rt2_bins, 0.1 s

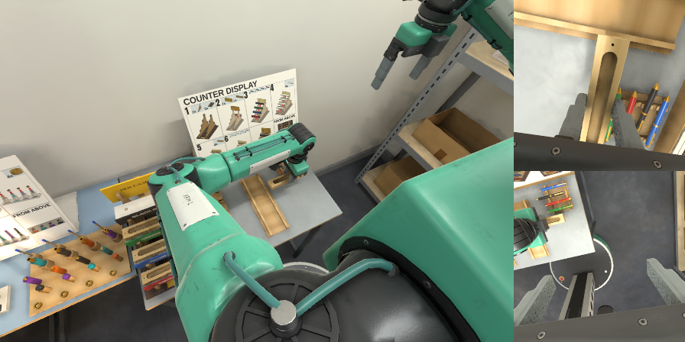R 437 -245 1254, 0 0 -100, 0 -100 0, 110. L 478 -43 867, 1 -1 -100, 100 6 1, 31. Base. Camera 120 272 1580, 49 -25 -83, -39 -92 5

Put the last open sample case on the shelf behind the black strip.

0 128 128 128 128 128 128 0 129 145 136 128 128 128 191 128 128 128
